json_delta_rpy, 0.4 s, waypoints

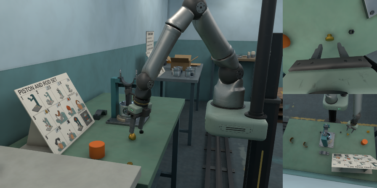R 433 266 841, 19 -8 -98, -40 -92 0, 51. Camera 128 1315 1269, 25 -94 -24, -96 -26 1

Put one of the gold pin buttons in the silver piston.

{"arm": {"position": {"x": 7.0, "y": -4.3, "z": -34.5}, "rotation": {"roll": -0.5, "pitch": 0.1, "yaw": 0.0}}}
